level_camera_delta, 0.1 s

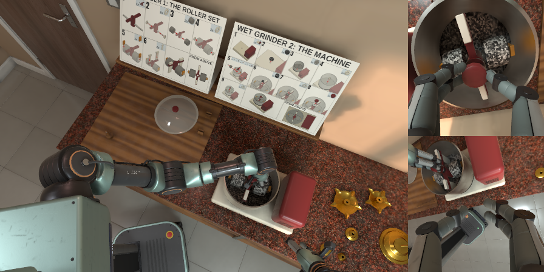R 302 918 -4, -5 90 44, 78 31 -54, 25, tips 0 -22 145, 12 20 147, -12 21 147. L 203 1064 253, 0 100 0, -76 0 65, 31, tips 0 24 145, 12 -23 146, -12 -26 146. Base. Camera 1300, 0 92 38, 100 0 0

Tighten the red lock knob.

R500500500500500500499t500501500i500500500m500500500 L500500502501553500485t500469486i500524491m500524492 B500500500
